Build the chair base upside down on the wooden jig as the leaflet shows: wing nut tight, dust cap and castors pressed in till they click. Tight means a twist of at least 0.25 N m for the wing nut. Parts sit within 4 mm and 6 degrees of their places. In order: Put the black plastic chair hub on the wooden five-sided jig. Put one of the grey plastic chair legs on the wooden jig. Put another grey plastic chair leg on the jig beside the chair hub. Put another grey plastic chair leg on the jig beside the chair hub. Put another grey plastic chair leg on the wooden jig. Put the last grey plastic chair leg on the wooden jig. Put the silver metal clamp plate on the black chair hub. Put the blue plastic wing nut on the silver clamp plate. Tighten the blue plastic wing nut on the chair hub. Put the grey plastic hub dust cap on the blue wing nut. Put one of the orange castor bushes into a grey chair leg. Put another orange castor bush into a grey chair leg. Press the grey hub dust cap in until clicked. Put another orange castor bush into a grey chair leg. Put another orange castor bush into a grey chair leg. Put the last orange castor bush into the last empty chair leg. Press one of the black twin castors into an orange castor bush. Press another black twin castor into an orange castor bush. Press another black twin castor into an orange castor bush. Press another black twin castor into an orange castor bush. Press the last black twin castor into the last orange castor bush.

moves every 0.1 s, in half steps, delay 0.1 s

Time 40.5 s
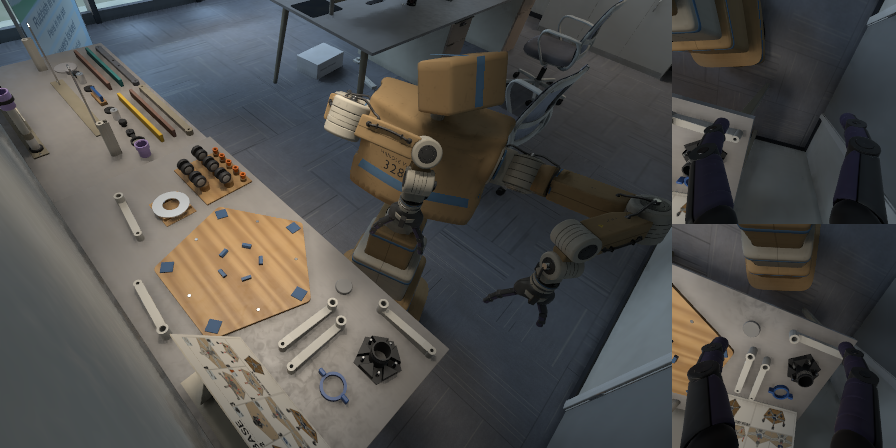C550 R564704407500600500590500457126t500426646i500574647e518624436 L645721363500600500590500457126t500575646i500426647e692640384

B522553499
B520549499
B518544500
B515538500
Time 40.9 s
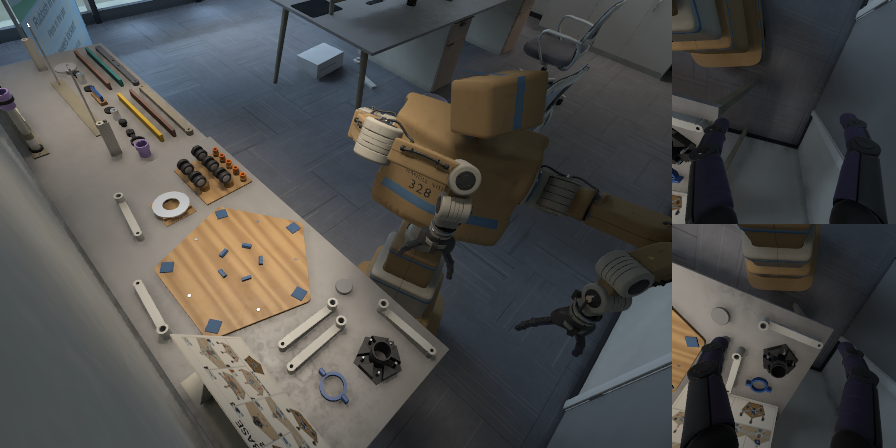C550 R580704388500600500590500456126t500426646i500574647e535624417 L662721344500600500590500457126t500575646i500426647e708640365

B512530500
B510524500
B508518500
B505511500
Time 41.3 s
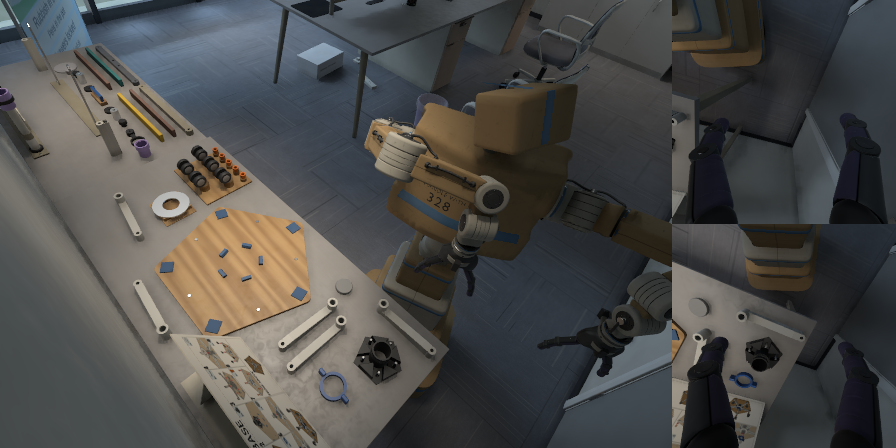C550 R591704377500600500590500456126t500426646i500574647e545624405 L672720333500600500590500457126t500575646i500426647e719640354

hold
hold
hold
hold
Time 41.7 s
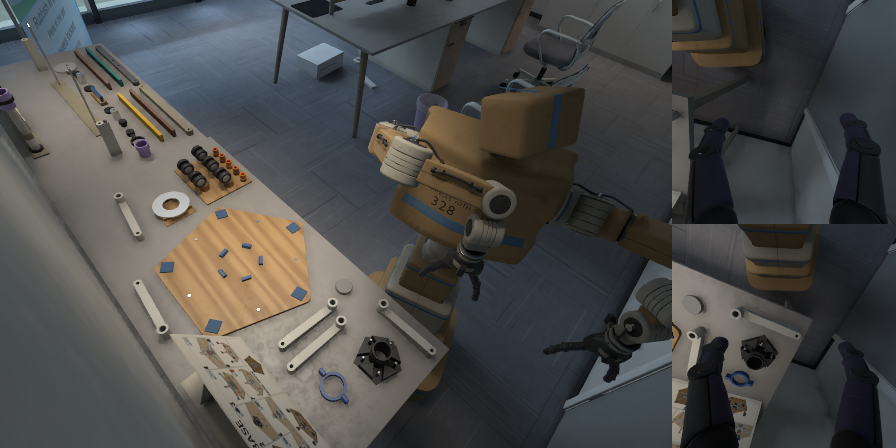C550 R593704375500600500590500456126t500426646i500574647e547624403 L674720331500600500590500457126t500575646i500426647e721640351

hold
hold
hold
hold
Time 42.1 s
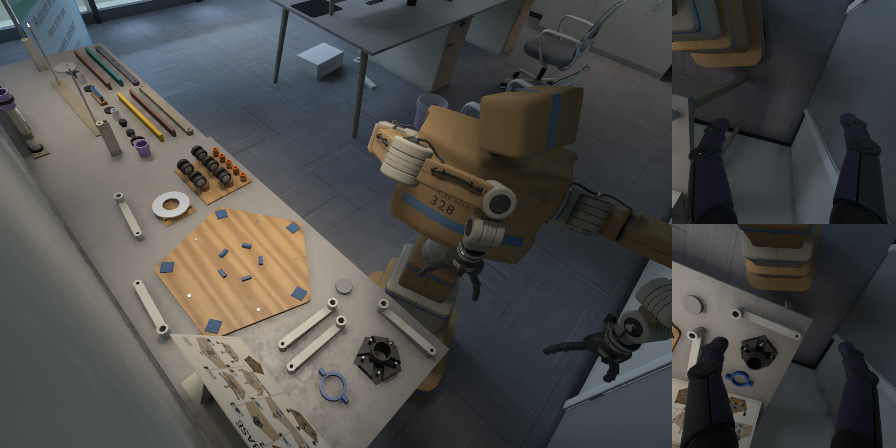C550 R593704375500600500590500457126t500426646i500574647e548624403 L674721330500600500590500457126t500575646i500426647e721640351

R483498493500498500500t500512500i500488500e498494503
R467500478e493486508
R446502459500496500500t500511500i500489500e488482512
R428508446498492499500t500507499i500490499e484494504
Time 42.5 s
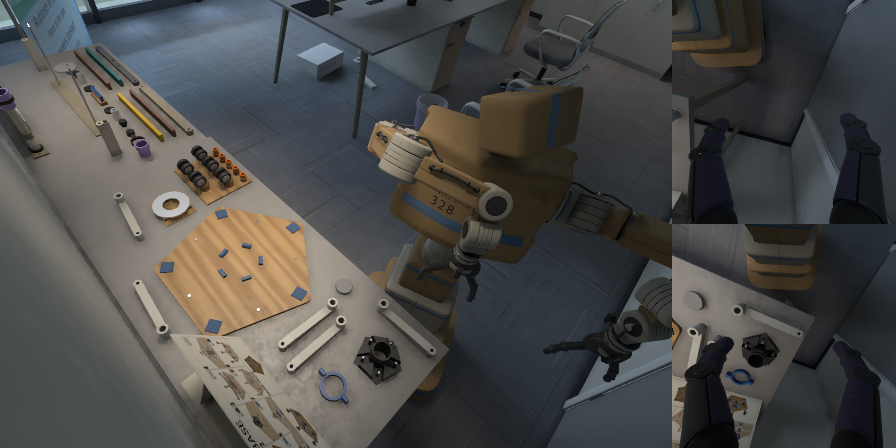C550 R589705372500600501590501457113t500435647i500564647e547622404 L674720331500600500590500457126t500575646i500426647e721640351

R418520438498492499500t500506500i500490500e480514495
R415534436498492499500t500505500i500496500e482532483
R420552439497492501500t500506500i500496500
R428570446497494501500t500505501i500485500
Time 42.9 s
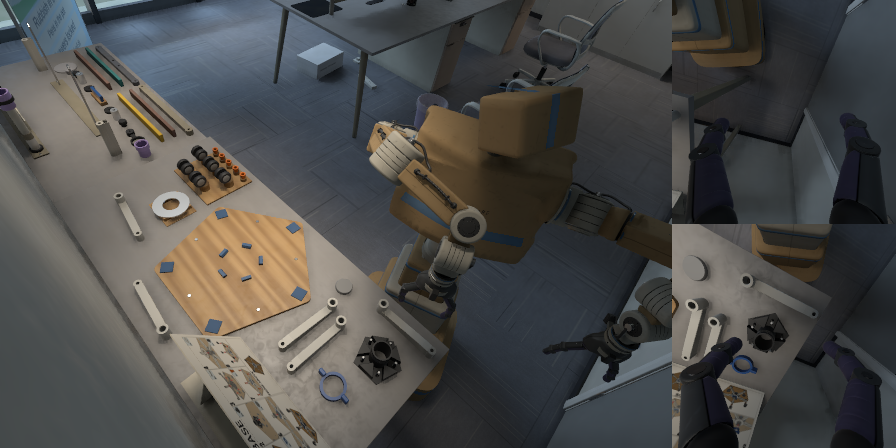C550 R572710358501600501593500463095t500443646i500554647e542625403 L674720331500600500590500457126t500575646i500426647e721640352

R444586460499494502500t500500499i500498500
R461594472t500501500i500501500
R477588484497498501500
R488576493
